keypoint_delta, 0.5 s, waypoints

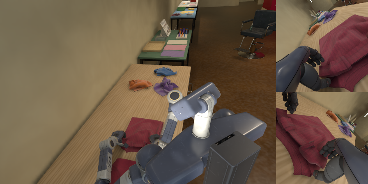R 21 934 784, -4 97 26, -17 -26 95, 47, tips 15 15 124, 21 78 125, 4 78 125, -13 78 122, -27 80 109. L -189 934 845, 9 94 33, -23 34 -91, 48, tips 15 -15 125, 21 -78 126, 4 -78 125, -13 -78 121, -28 -80 109. Base. Camera 1801, -5 54 84, 100 9 0

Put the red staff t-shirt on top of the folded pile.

R501497494499500504501502496t500501500i500501500m500500500r500500500l500500500 L498497494502499505500502496t500500500i500500500m500500500r499500500l500500500 B500500500
